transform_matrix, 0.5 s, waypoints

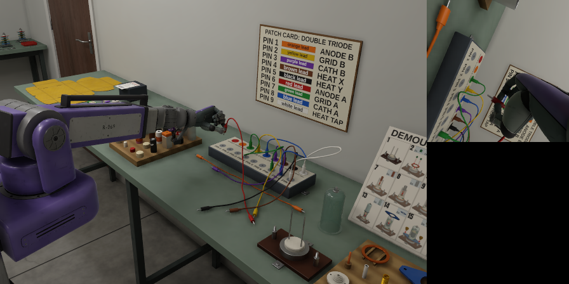R 727 -49 151, 40 -87 -29, 91 41 4, 0, tips 17 37 103, 19 58 103, 7 32 71, -8 28 65, -16 30 57. Base. Camera -299 -803 708, 70 56 -43, 63 -78 1
matrix: -0.087 0.913 0.398 0.727 0.284 0.405 -0.869 -0.049 -0.955 0.037 -0.294 0.151; gripper: 0.000; thumb: 0.017 0.037 0.103; index: 0.019 0.058 0.103; middle: 0.007 0.032 0.071; ring: -0.008 0.028 0.065; little: -0.016 0.030 0.057
base: 0.000 0.000 0.000

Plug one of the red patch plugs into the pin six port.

matrix: -0.035 0.967 0.252 0.746 0.164 0.254 -0.953 -0.136 -0.986 0.008 -0.167 0.151; thumb: 0.019 0.043 0.101; index: 0.020 0.054 0.101; middle: 0.007 0.032 0.070; ring: -0.008 0.028 0.062; little: -0.016 0.031 0.058
